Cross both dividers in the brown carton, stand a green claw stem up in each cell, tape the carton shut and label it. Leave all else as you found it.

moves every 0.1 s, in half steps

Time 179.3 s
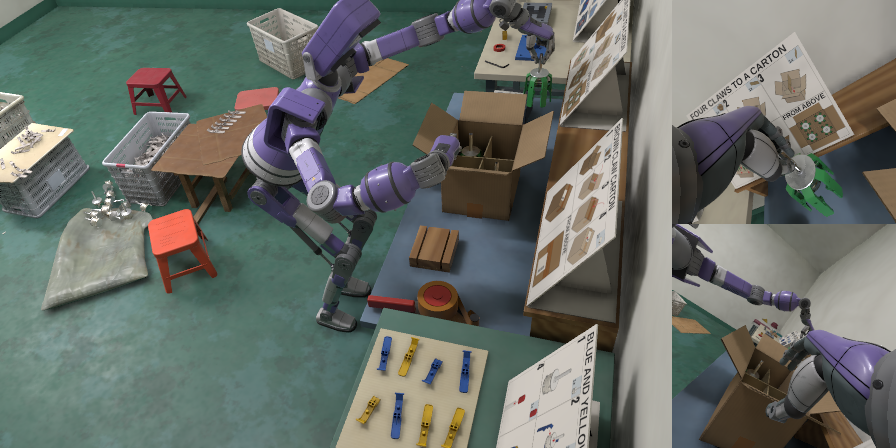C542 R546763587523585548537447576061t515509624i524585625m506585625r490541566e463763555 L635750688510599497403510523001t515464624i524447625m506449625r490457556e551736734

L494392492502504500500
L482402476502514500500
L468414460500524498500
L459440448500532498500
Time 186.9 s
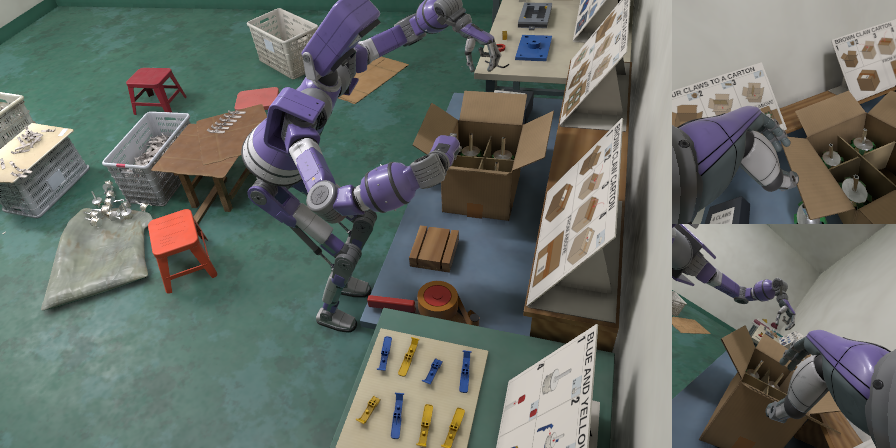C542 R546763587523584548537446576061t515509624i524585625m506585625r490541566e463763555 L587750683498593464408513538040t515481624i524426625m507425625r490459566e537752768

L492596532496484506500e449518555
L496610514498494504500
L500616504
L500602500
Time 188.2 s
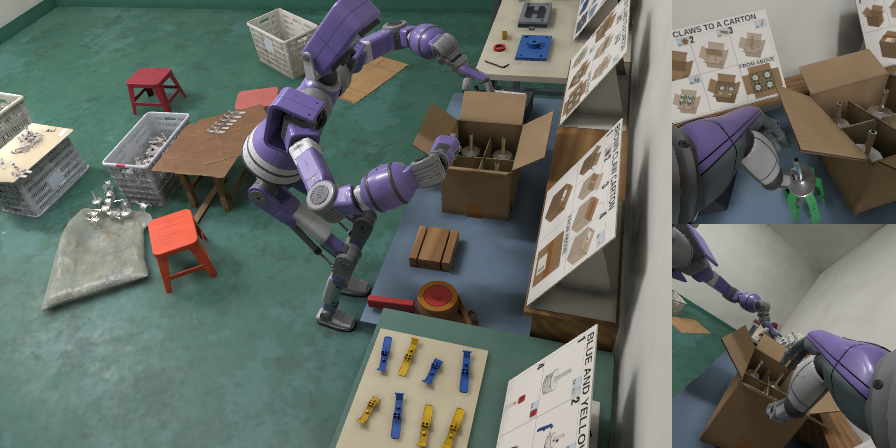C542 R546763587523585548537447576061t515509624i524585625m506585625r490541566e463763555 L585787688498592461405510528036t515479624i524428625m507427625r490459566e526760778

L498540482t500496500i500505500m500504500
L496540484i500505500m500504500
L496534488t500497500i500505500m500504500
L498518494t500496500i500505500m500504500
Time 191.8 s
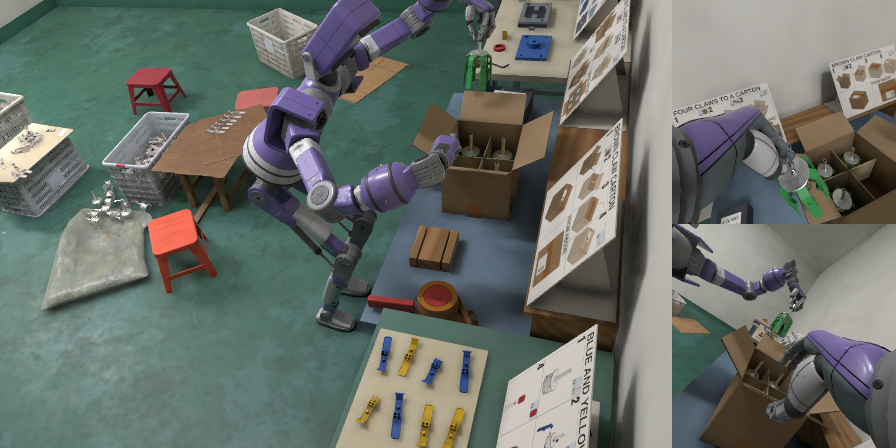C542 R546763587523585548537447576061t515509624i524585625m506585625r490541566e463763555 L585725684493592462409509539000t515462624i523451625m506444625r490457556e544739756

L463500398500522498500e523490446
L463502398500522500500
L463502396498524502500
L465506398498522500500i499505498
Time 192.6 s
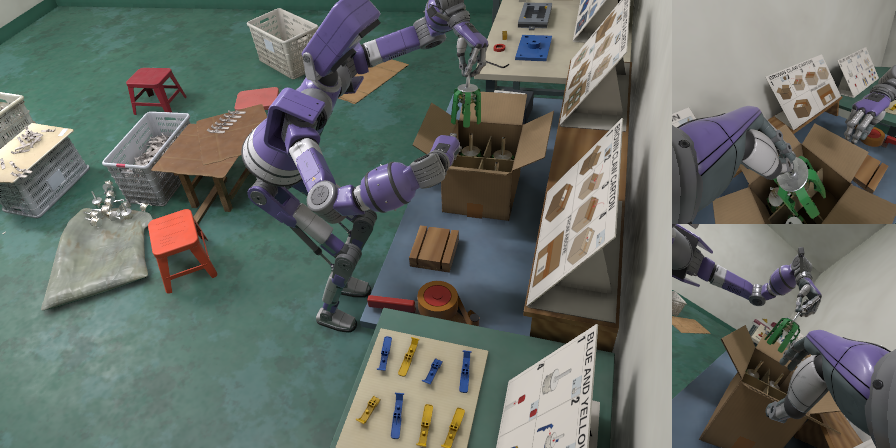C542 R546763587523585548537447576061t515509624i524585625m506585625r490541566e463764555 L568730639481592467427509568000t515462624i523453625m505444625r490457555e552738728

L469556414498518500500e507522450
L471556420500518500500
L477548438500514500500
L484534456498508500500
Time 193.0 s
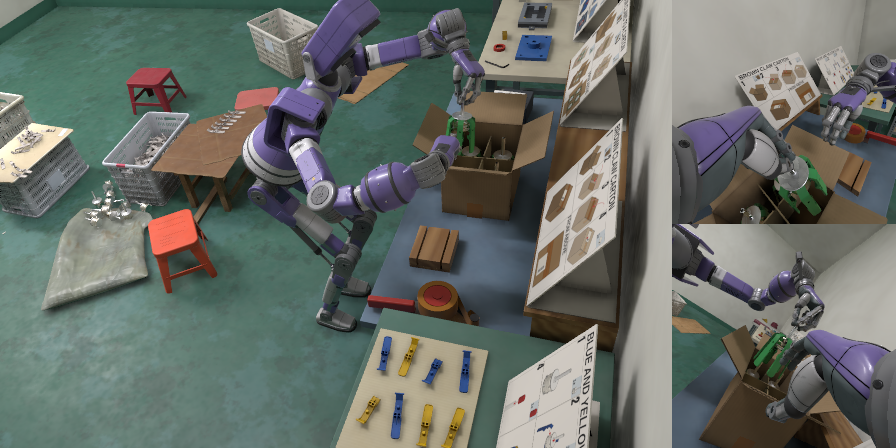C542 R546763586523585548537447576061t515509624i524585625m506585625r490541566e463763555 L562742622477592470436509577000t515462624i523453625m505444625r490457555e553743718

L492516478498504500500
hold
hold
hold
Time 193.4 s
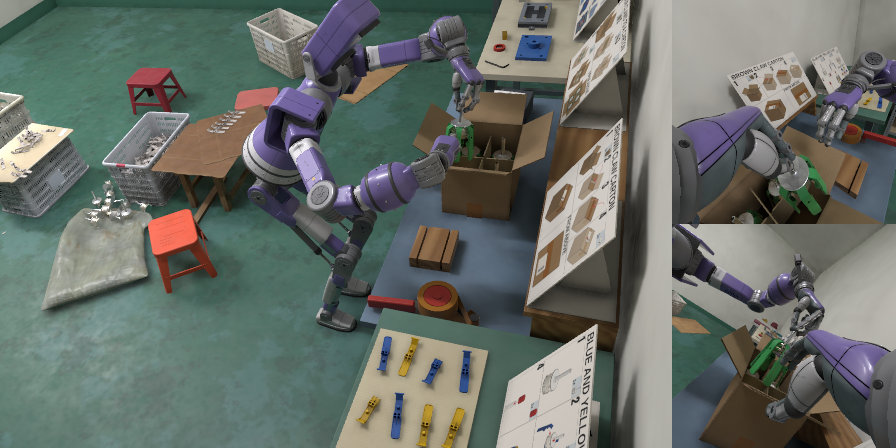C542 R546763587523585548537447576061t515509624i524585625m506585625r490541566e463763555 L561744619476592469438510578000t515462624i523453625m505444625r490457555e553744716

L498502498510500492500
L498508496520500484500
L496520496522500484500
L496532498518498488500
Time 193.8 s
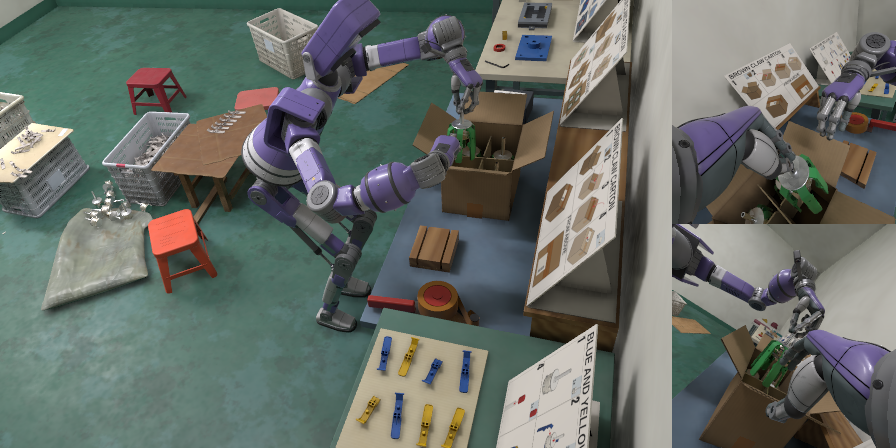C542 R546763586523585548537447576061t515509624i524585625m506585625r490541566e463763555 L561746619484596480438506579000t515462624i523453625m505444625r490457555e553741713

L492542502510500492500
L488546504
L490550504500500500500
L492554502e504528516
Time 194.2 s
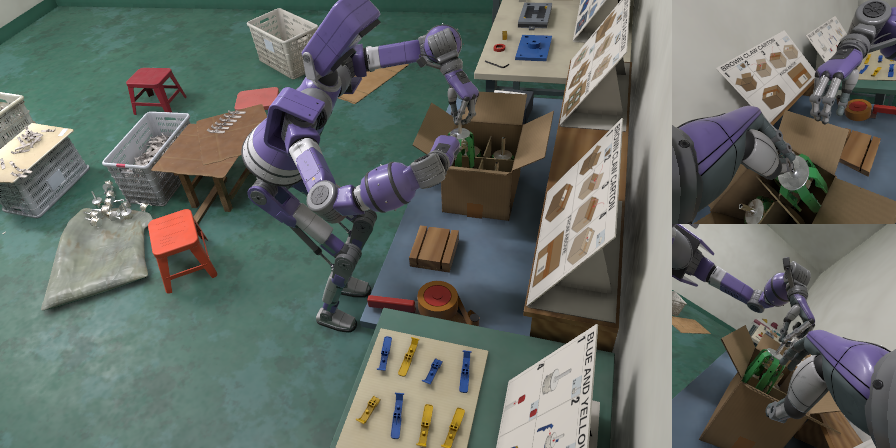C542 R546763587523585548537447576061t515509624i524585625m506585625r490541566e463763555 L559756620487598484439505579000t515462624i523453625m505444625r490457555e553745714

L498558502e502528514
L502566500e502536516
L502580498i498504498
L504598498
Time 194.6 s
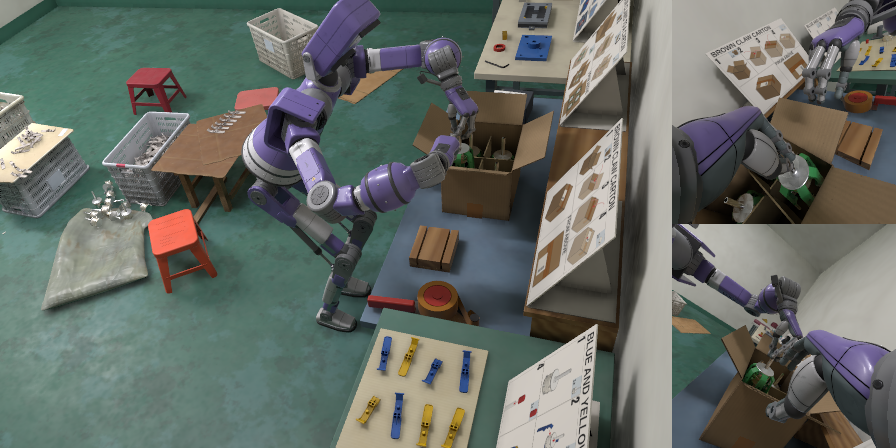C542 R546763587523585548538447576061t515509624i524585625m506585625r490541566e463764555 L559770620487598484438505579000t515462624i523453624m505444625r490457555e554753717

L506594498
L504590500
L502570500
L502550500
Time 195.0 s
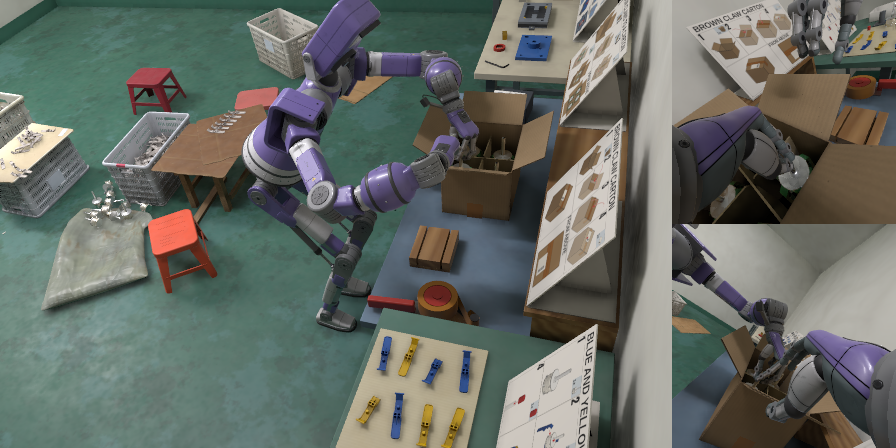C542 R546763587523585548537447576061t515509624i524585625m506585625r490541566e463764555 L560789620487598484438505579000t514462624i522453624m505444625r490457555e553764720

L500536500e496514506
L500532500e498508504
L500518500e498506502
hold
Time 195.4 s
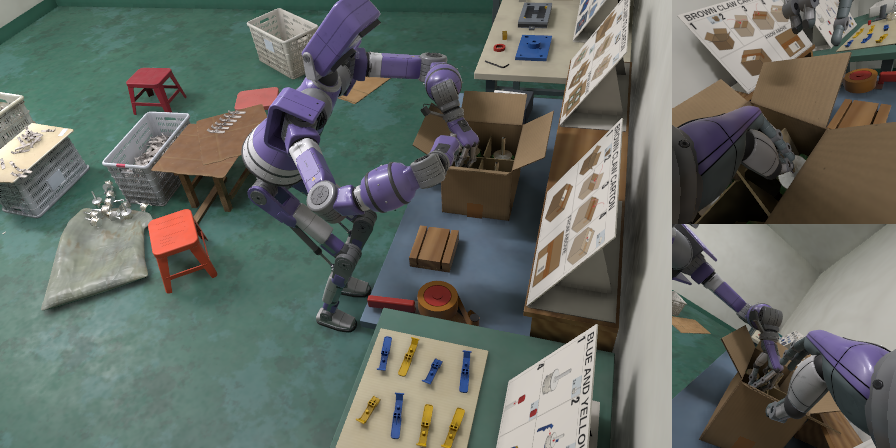C542 R546763587523585548537447576061t515509624i524585625m506585625r490541566e463763555 L560795620487598484439505579000t515462624i522453624m505444625r490457555e552766721

hold
hold
R498498500498512504500 Lt499493497i500502499m500506497
R494496498496526508500 Lt500498499i500501500m500502499
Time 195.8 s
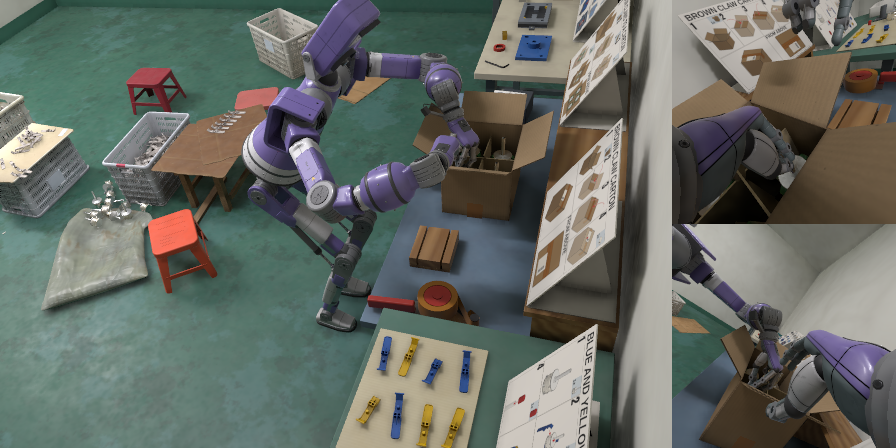C542 R546763587524585547540447575061t515509624i524585625m506585625r490541566e462763555 L560795620487598484438505579000t515463624i523453624m505444625r490457555e552766721

R490494498496534510500 Lt500501500i500499500m500499500
R490494498496536510500 L500498500t500501500i500499500m500499500
R492496498496536510500 L500476500t500502500i500498500m500498500
R492494498496538510500 L502450502500498500500t500502500i500497500m500498500
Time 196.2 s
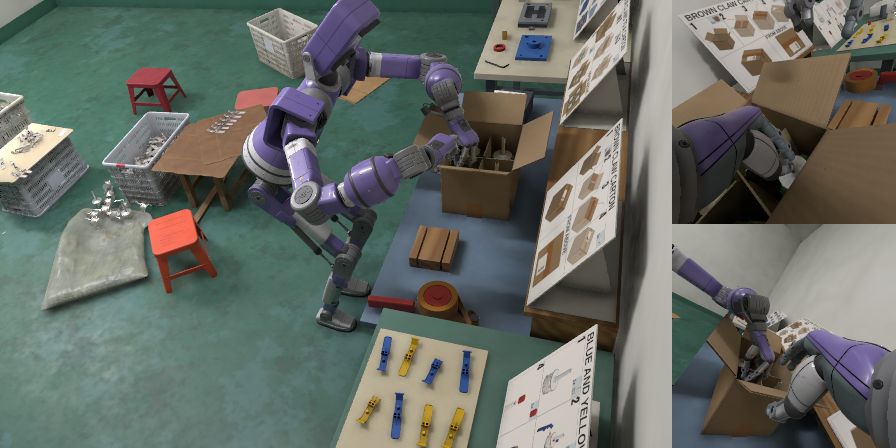C542 R544762586528588537562454563061t515509624i524585625m506585625r490541566e451760553 L560793620487598484438505579003t515465624i523452624m505442625r490457555e552766720

R490494498496538510500 L510430518498492502500t500506500i500492500m500494500r500501502
R490492498496536512500 L520422540498486504500t500510500i501484501m500489500r500501505
R492494498496536512500 L533424564496478508500t500514500i501478501m501485500r500501505
R494494498496538510500 L541434578496472508500t500514500i500480501m501486500r500501505e499462560
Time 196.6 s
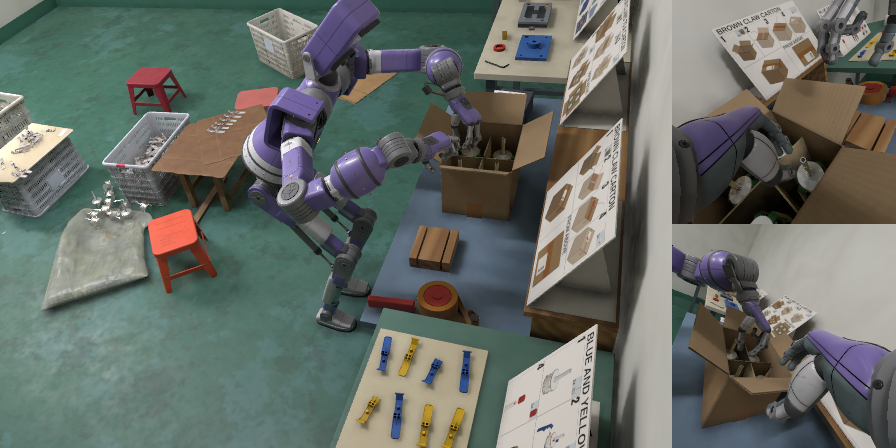C542 R542761585529592527580461546061t515509624i524585625m506585625r490541566e443756552 L564778627486597481431504572025t515474624i524437625m506432625r490458559e553759725

R494496498496538510500e476478498 L541438588500472504500t500509500i500487500m501492500r500501505
R492494498496538512500 L535440594506476498500r500501505
R492492498496536512500 L525448596514482490500r500501504
R492494498496538512500 L517452600520486482500r500501502
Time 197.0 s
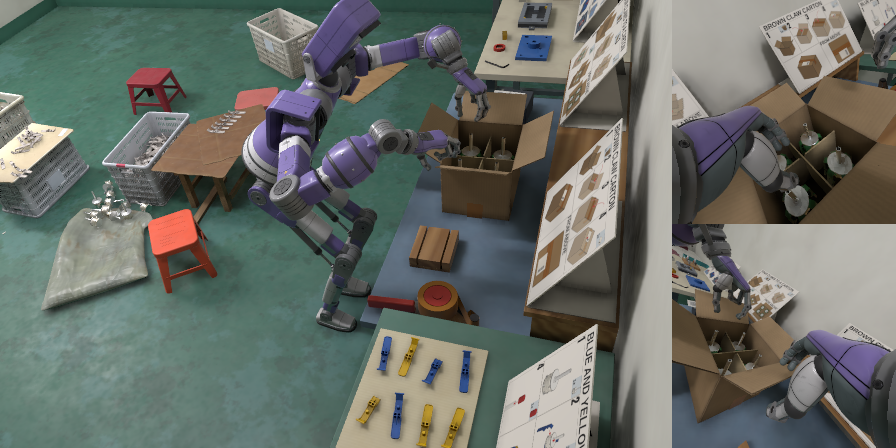C542 R541760584528595516592469523061t515509624i524585625m506585625r490541566e440752551 L572766647490598482419503559044t514483624i524424625m506424625r490459565e551751739

R494494498496536512500 L511458600524490478500
R494494498496538512500 L509460602526490476500
R494496498494538512500 L511470606522488478500e473472562
R492496498494538510500 L513478610514484482500e465482572
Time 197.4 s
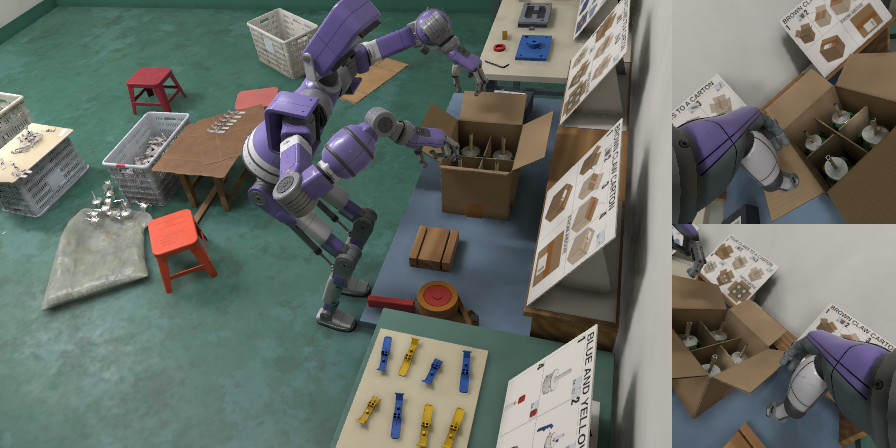C542 R539759583522597506597478498061t515509624i524585625m506585625r490541566e443750551 L574758669508600497415508553045t515483624i524424625m506424625r490460566e547745751

R494494498496536510500 L515492610504478490500e457498582
R494496498496536512500 L517502608496476494500e449512585
R496494498496534512500 L515508588490478498500e449514575
R496496500496528510500 L511508562490482500500
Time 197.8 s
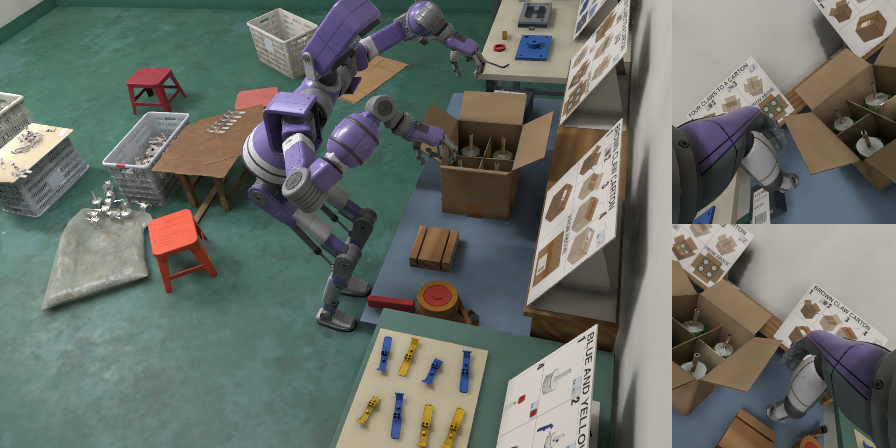C542 R538758582516599498595485473061t515509624i524585625m506585625r490541566e450748552 L578757690513599498409513539045t515483624i524424625m506424625r490460566e537746768

R498498498498518506500 L506506532494490500500
R498500498498506502500
hold
hold
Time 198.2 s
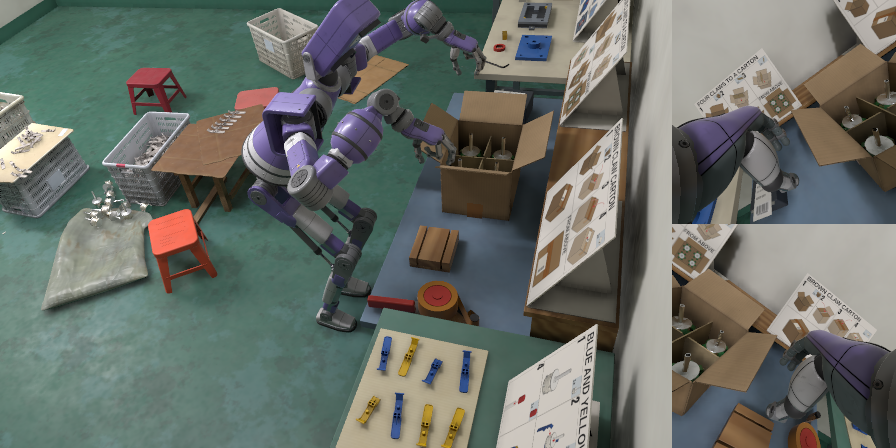C542 R537758582513599495593486466061t515509624i524585625m506585625r490541566e453747552 L579758694513599495407514534045t515483624i524424625m506424625r490460566e534747772

hold
Lt500503501i500495501m500498500r500500501
Lt500512501i499487502m499491501r500502513
Lt500521500i498477500m499480501r499493537
Lt501525498i498477498m498475500r497456553
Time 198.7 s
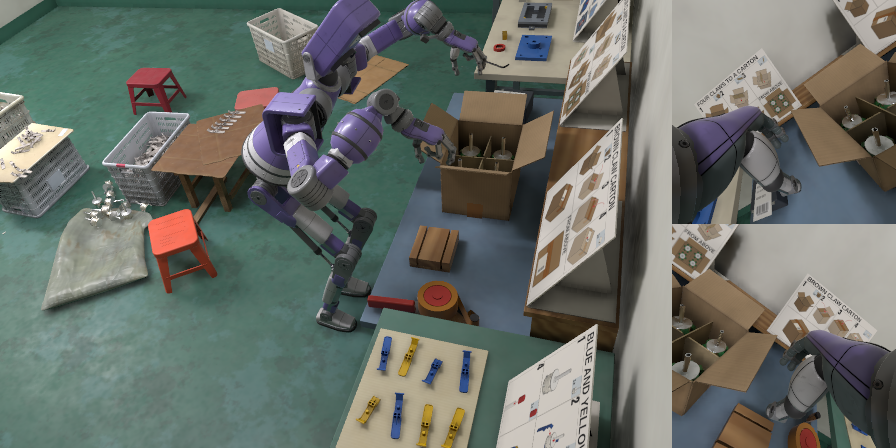C542 R537758582513599495593486466061t515509624i524585625m506585625r490541566e453747552 L579758694513599496407514534066t514494625i523411627m506414627r490462581e534747772

Li498486498m498479499r498438542
Li499492498r499447519
Lt500503499r500469501
Lr500487498
